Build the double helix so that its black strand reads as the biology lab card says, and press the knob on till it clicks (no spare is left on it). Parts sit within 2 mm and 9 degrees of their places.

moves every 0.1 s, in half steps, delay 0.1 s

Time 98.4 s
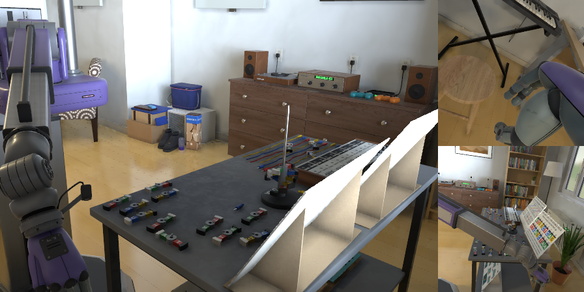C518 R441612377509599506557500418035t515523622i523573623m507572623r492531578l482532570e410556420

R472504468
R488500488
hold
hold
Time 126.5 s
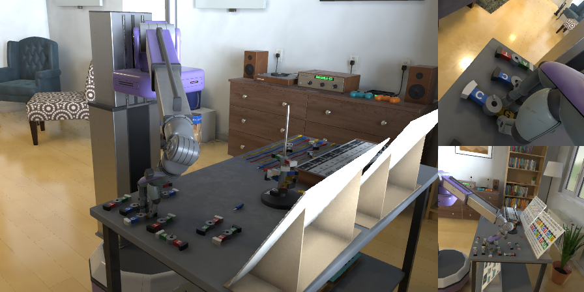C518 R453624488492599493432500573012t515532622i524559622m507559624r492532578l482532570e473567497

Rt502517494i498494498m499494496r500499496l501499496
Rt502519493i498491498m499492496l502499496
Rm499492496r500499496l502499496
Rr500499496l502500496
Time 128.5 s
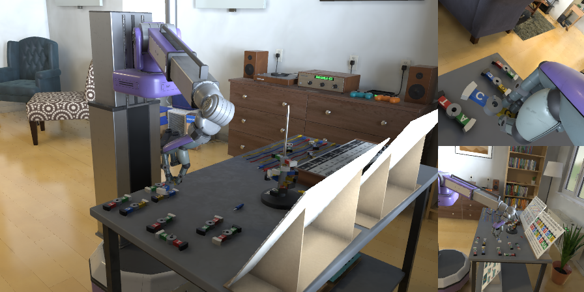C518 R472600493495599490407499537008t515534622i523557622m506557622r492528564l483531556e493546515

R594414528500444500500
R594414526500442502500
R594412528498442500500
R592414526498444500500
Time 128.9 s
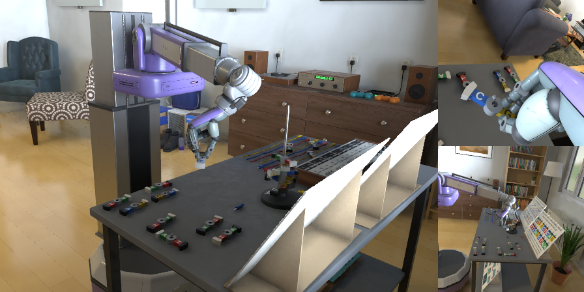C518 R491583499499599489400498498008t514534622i523557622m506557622r492528564l483531556e507531530

R592414528498444500500
R594416528500442500500
R594418530498442500500
R594420530498442500500
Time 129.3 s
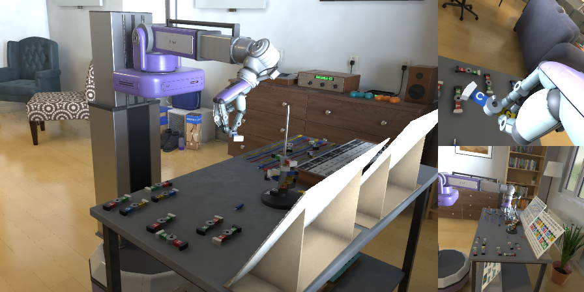C518 R510567505502599489408498460008t514534622i523557622m506557622r492528564l483531556e517518545

R596426532498440500500
R598432536500440498500
R594442540500442498500
R586454538498448498500
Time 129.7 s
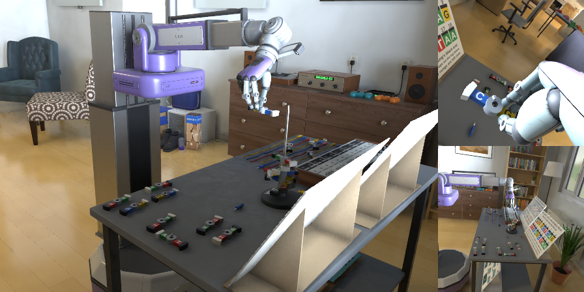C518 R529552511506599490431497427008t514534622i523557622m506557622r492528564l483531556e525506557

R570470532498458498500
R550482524500470498500
R530490516500482498500
Rm500493497r499501498l500500501
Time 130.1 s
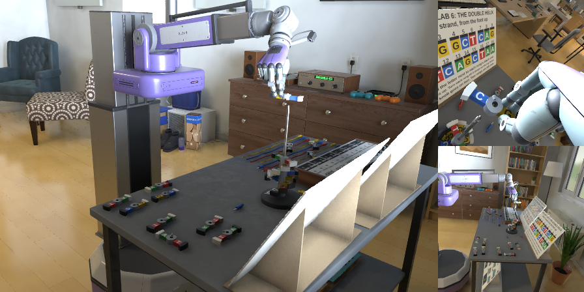C518 R543545518509599491455496411008t514534622i523557622m506557622r492528564l483531556e530500566

hold
hold
hold
hold
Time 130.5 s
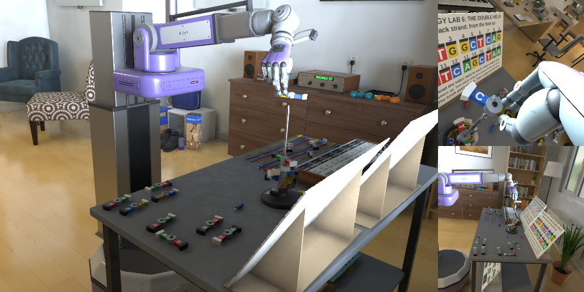C518 R545545519510599491458496409008t514534622i523557622m507558623r492529564l483531556e530500567

hold
R496500498
hold
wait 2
R494516502504500498500
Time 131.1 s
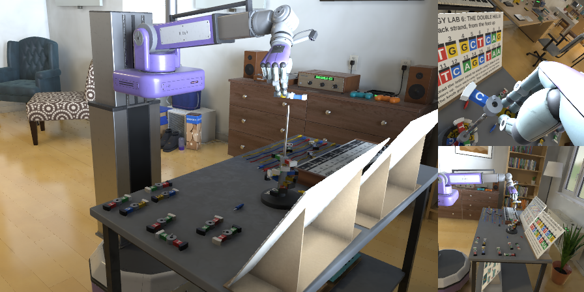C518 R545545519510599492458496409008t514534622i523557622m507558623r492529564l483531556e530500566

R492532500506500496500
R494536500
R496530500
R498520500
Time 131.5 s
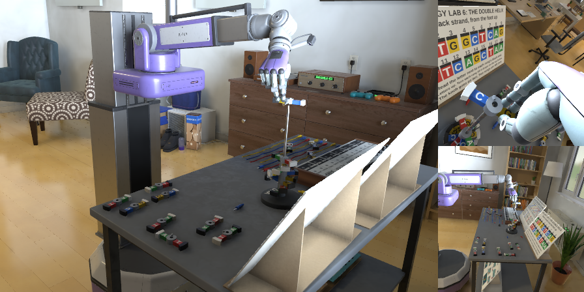C518 R545550519511599494458499409008t514534622i523557622m507558623r492529564l483531556e529503566

R498512500
R498506500
hold
R498502500
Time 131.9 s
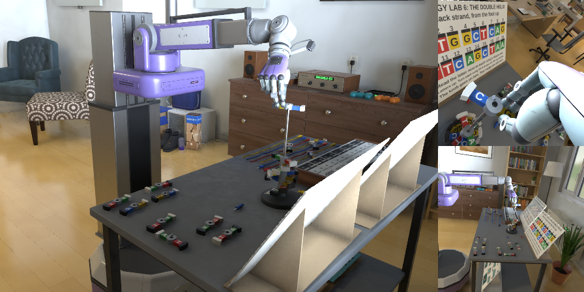C518 R545553519511599494458499409008t514534622i523557622m507558623r492529564l483531556e529506566

R498502500
R498504500
R498502500
hold
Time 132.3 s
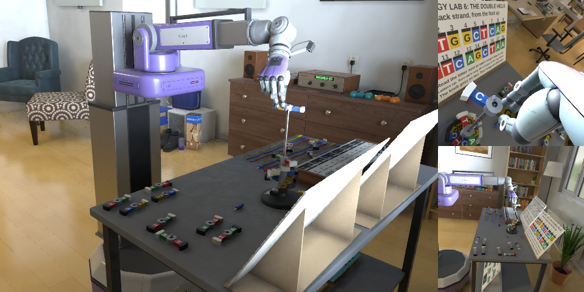C518 R545554519511599494458499409008t514534622i523557622m507558623r492529564l483531556e529507566

hold
R498518500
R498542500
R498568500
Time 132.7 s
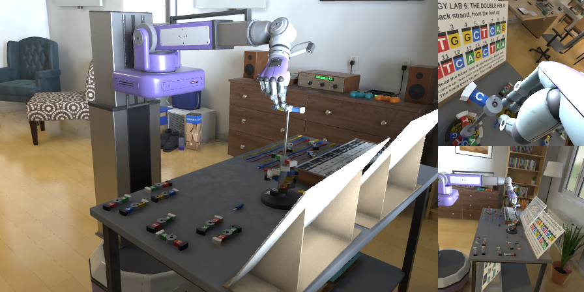C518 R545555519511599494458499409008t514534622i523557622m507558623r492529564l483531556e529508565

R498582500
R498594500
R498598500t504517493
R498590500
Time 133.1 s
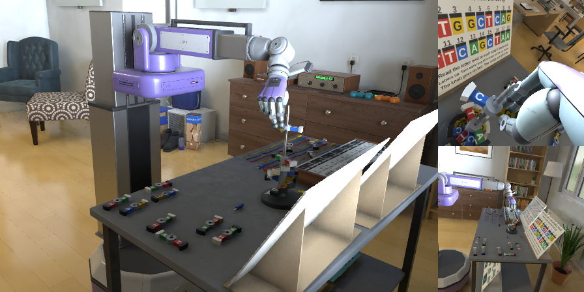C518 R545571519511599494458499409008t514534622i523557622m507558623r492529564l483531556e529521565

R498574500
R498552500
R498534500
R498520500
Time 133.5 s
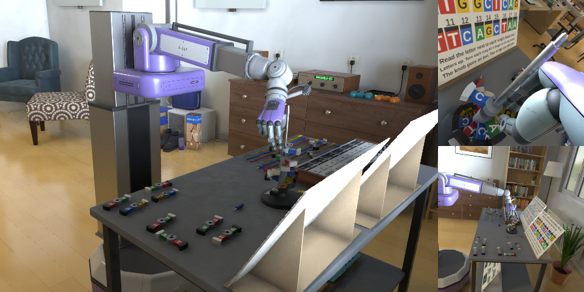C518 R545586519511599494458499409008t514534621i523557622m507558623r492529564l483531556e529534565

R498510500
hold
hold
hold
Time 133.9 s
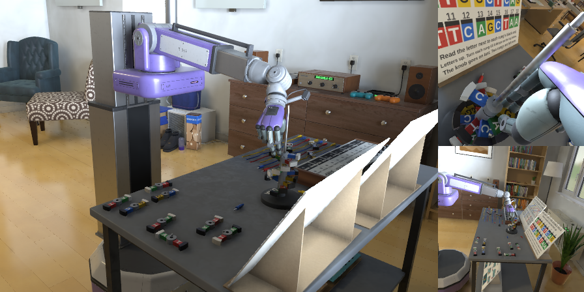C518 R545589519511599494458499409008t515534621i523557622m507558623r492529564l483531556e529536565

hold
Rt502509497i499496499m499497499r500500499
R498498500t499500500i500499500m500500499r500500499l501500500
Rt500499500i500501500m500501500r499500500l499500500
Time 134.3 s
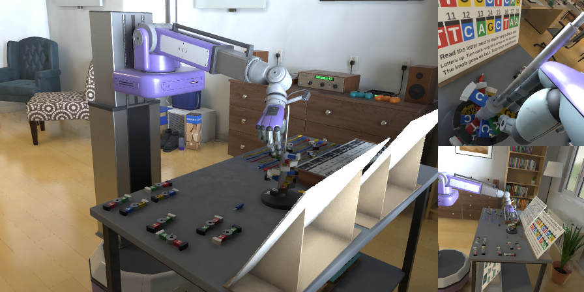C518 R545589519511599494458499409009t514534622i523557622m506558623r492529564l483531556e529536565

Rr499500500l499500500
R498496502t501500499i500501500m500501500r500500499l500500501
R498494502t501499500i500501500m500502500r501500500l501500500
R498488500t501496500i500506501m500506500r500500501l501500501
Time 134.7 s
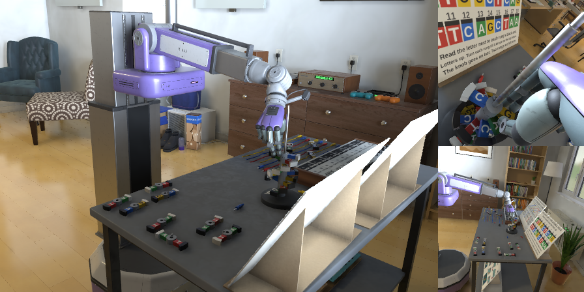C518 R545589519511599494458499409012t514532621i523559622m507559623r492528564l482531556e529536565

R496482500t500492500i500514501m500511500r500501506l501500507
R488474502i500509500m500509500l501499508
R476470508500504500500t500497500m500504500l500500506
R454476514500518500500r499502507l500500505
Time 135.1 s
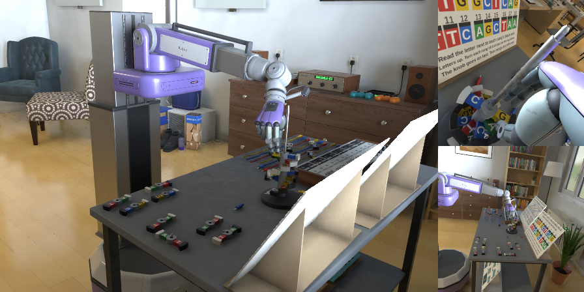C518 R543585519511599494458499409030t514525621i523570623m507570623r492529570l483530562e528534566

R432490522502536500500r499502507l500500505
R414506528502552500500r500501504l500500504
R402518532500562502500r500501502
R398528532500566502500r500500501l500501502
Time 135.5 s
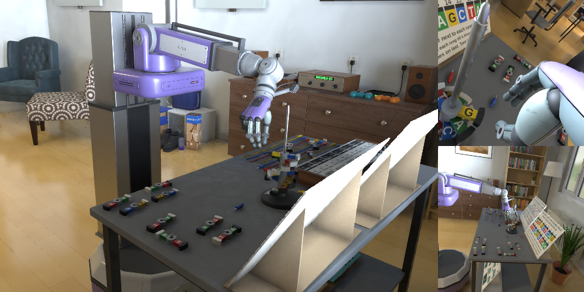C518 R530584523510599492436500423029t515525622i523569622m507570623r492531577l482530568e523531568

R396534530502566502500
R398538526502566502500l500501502
R398544526502566502500
R398546524502566502500l500501502
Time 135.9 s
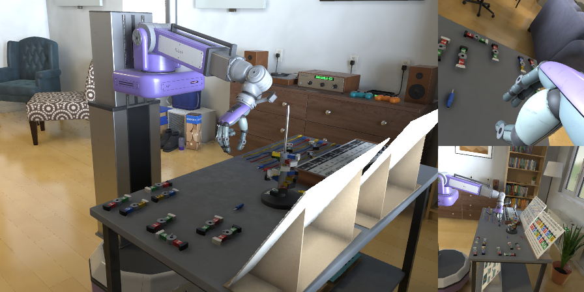C518 R510591528505599489410500457029t515525622i523569622m507570623r491531578l482531569e515536568

R400546524502566502500
R402546522502566500500
R402548520502566500500
R400548520502568502500
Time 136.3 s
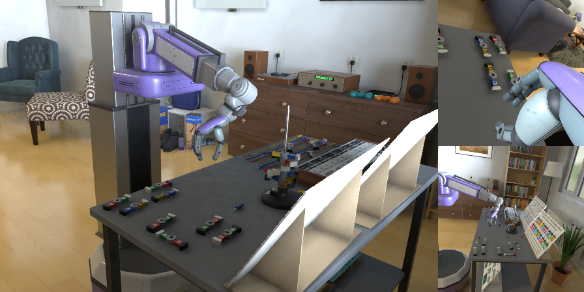C518 R490600533501599488400501500029t515525622i523569622m507570623r491531578l482532570e505544563

R404548520502568502500
R404546518502568500500
R408546518502566500500
R418542516502562500500
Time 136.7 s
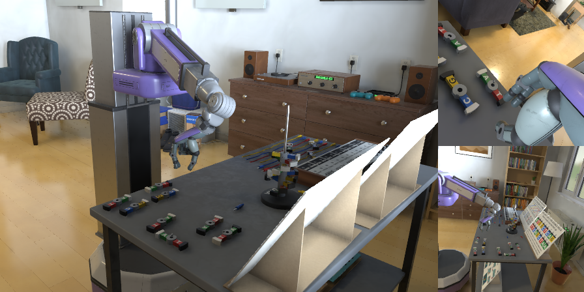C518 R472610536496599490410501544029t515525622i523569622m507570623r491531578l482532570e491551555

R430536514502554502500
R448526510502540500500
R466518506502526500500
R484510504500514500500
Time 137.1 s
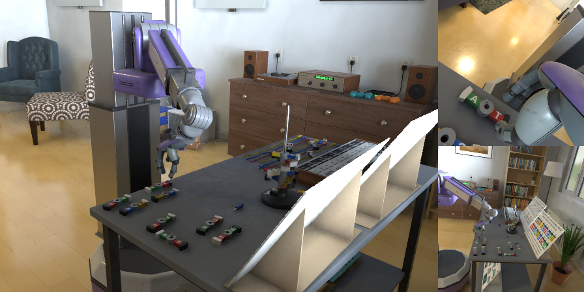C518 R459616539493599493429500570029t515525622i523569622m507570623r491531578l482532570e478557548

hold
R498500500
hold
hold
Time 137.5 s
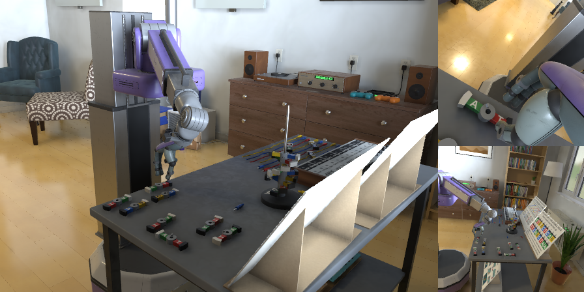C518 R458617539493599493432500573029t515525622i523569622m507570623r491531578l482532570e475559547

R502508496500502500500t500503500m500497500
R504518492t500504500i501498500m500495500
R504528492500502500500t500504500
R502530498t500504500m500495500
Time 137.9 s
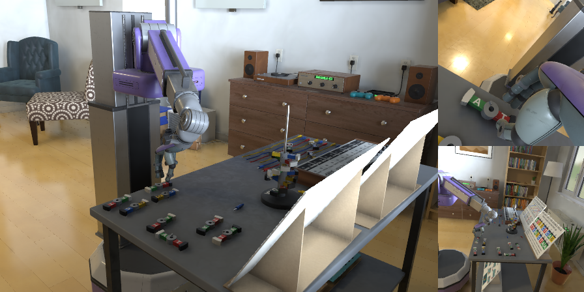C518 R458620538493599493433500574024t515528622i524568622m507566623r491531578l482532570e476560545

R500526500t500503500i500498500m500495500
R500518500t500503500m500495500
R500510500t500503500i500498500m500495500
Rt500504500i500498500m500495500
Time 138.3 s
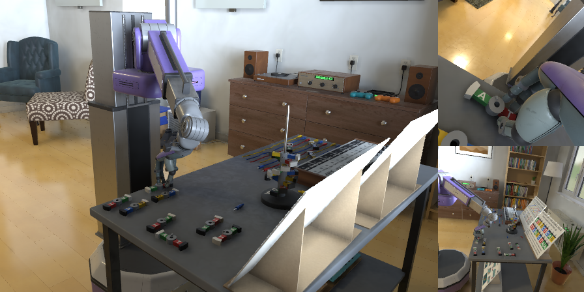C518 R458624537492599493433500574016t515532622i524566622m507560623r491531578l482532570e476565544

Rm500495500
Rt500499500i500498500m499500500
Ri500498500
Ri500498500m500501499
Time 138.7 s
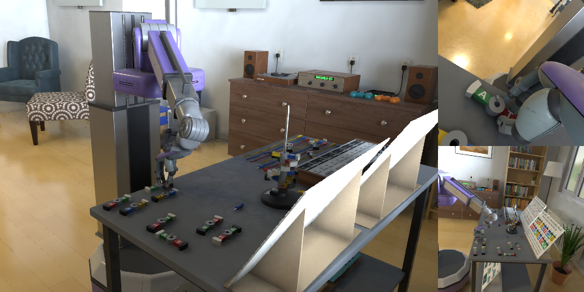C518 R458625537493599493433500574014t515532622i524564623m506558623r491531578l482532570e476565545

Ri500497500
hold
Ri500497499
Ri500496499
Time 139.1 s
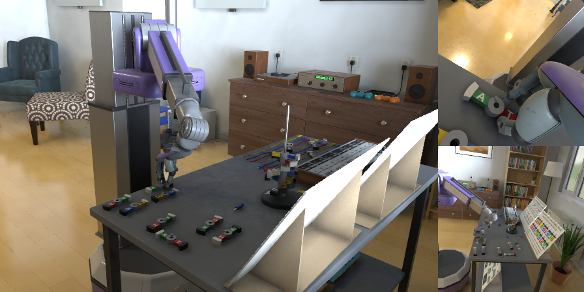C518 R458625537493599493433500574014t515531622i524562623m507559623r491531578l482532570e476565545

hold
Ri499500500
Rt500501500i499504501
Rt501508498i499502500m499497499r500500498l500500499
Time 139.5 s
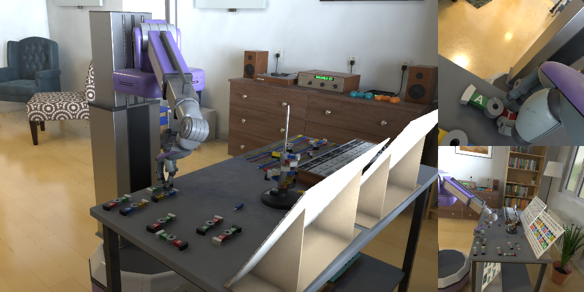C518 R458625537493599493433500574013t515531622i524560622m507559623r491531578l482532570e476565545

Rt502515495i499496499m499493497r500499496l501499497
R500500502t502518493i499492498m499491496l502499496
Rm500491496r500499496l502500496
Rt501515494m500490496r500499496l502500496
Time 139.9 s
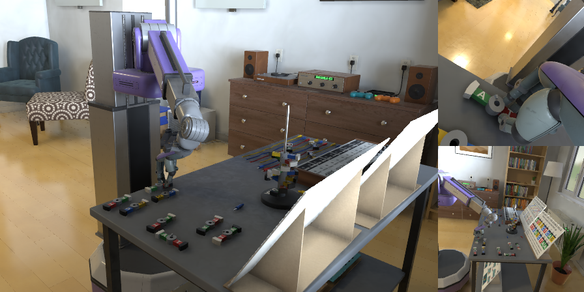C518 R458625538493599493433500574009t516535621i523561622m506558622r492530575l483531567e476565545

Rr500499496l501499496
R500500500r500499496l501499496
Rr500499496l501499496
R500496500r500499496
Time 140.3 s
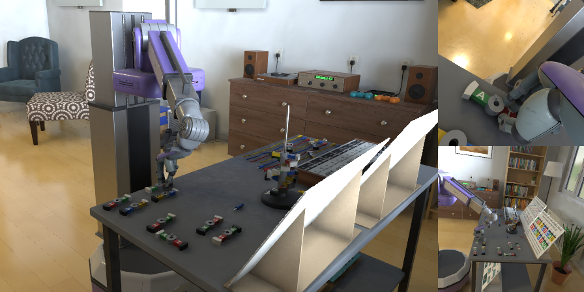C518 R458625538493599493433500574009t516535621i523560622m507558623r492529571l484530561e476565545

R500490500r500499496l500500498
R500478500t500515494r500499496
R500464500
R510450498500490500500r500500497l500501499
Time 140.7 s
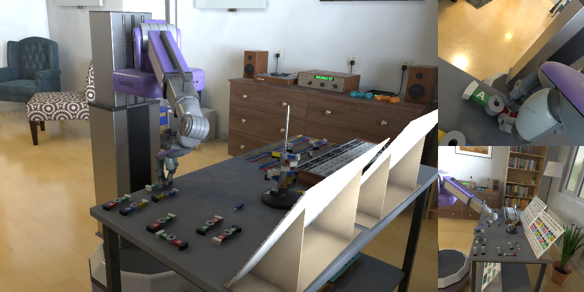C518 R459622538493599493433500574009t516535621i523560622m507558623r492528567l483530558e476564545

R528442492500470502500
R546434488500450502500
R562424484500436502500m499489495r500501498
R568416482500430500500
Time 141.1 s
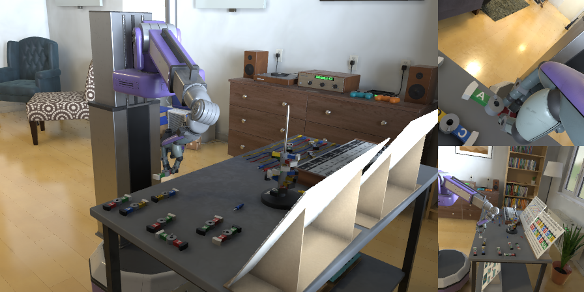C518 R465610536494599492418500557009t515535621i523560622m507558623r492528565l483531557e482555548

R572414480500428500500
R574412480498428502500
R576412480498428502500
R574412480498430500500
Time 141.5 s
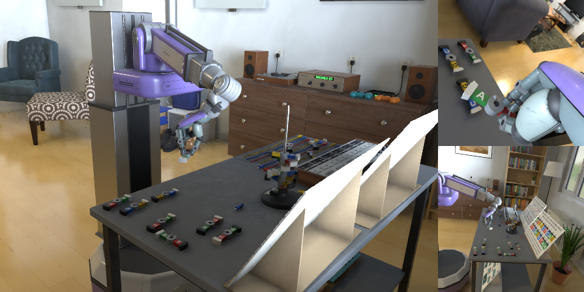C518 R479593532497599489401499513008t515535621i523559622m507558623r492529565l483531557e494541557

R574412478498430500500
R574412478498430500500
R576410478498430500500
R576412478498430500500
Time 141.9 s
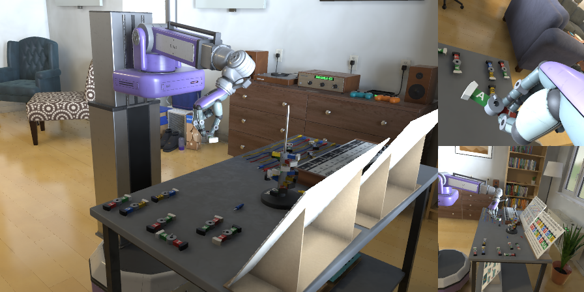C518 R494576528502599489406498466008t515535621i523559622m507558623r492529565l483531557e502527565

R576414478498430500500
R578416478498428500500
R580420476498428498500
R584426476498426498500
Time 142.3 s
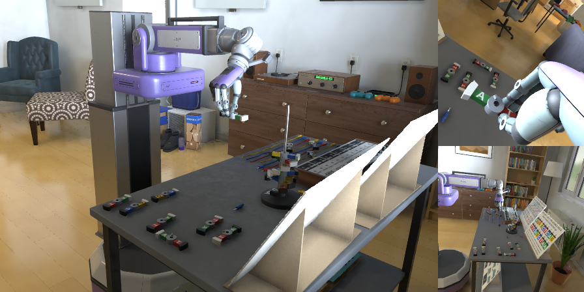C518 R510560524506599491431498427008t515535621i523559622m507558623r492529565l483531557e506514570

R586432476498426498500t500514495i500496499m498488494r500500498
R590442474498426498500
R592454474498426496500
R590468474498430496500
